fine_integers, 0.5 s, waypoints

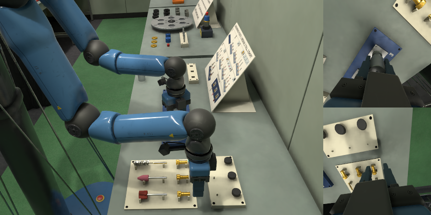R 443 -427 90, 0 0 -100, -26 -97 0, 36. L 482 -99 76, 0 0 -100, -98 -18 0, 38. Base. Camera 257 -886 707, 17 80 -57, 97 -24 -5
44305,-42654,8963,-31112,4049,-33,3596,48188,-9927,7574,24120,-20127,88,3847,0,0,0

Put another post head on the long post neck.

44401,-42655,9005,-31115,4050,-29,3596,48159,-9882,7446,24151,-20114,-27,6447,10,-21,9
